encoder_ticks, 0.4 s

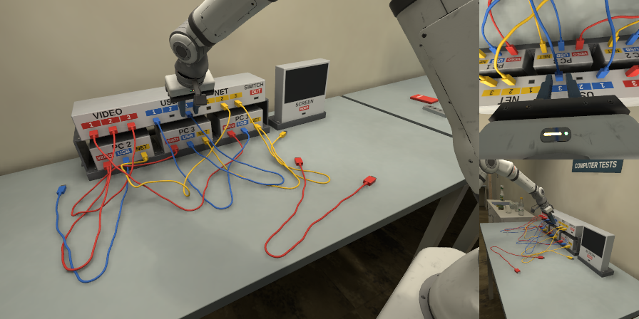R joints -7 30 88 -23 34 39, 751 36 153, 52 -15 -84, 28 96 -1, 27. Torso joints 404. Camera 141 381 412, 65 -55 -53, -67 -74 -5
1968,2392,3046,1785,2429,2493,27,404

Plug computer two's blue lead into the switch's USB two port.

1935,2327,3080,1778,2462,2521,27,404
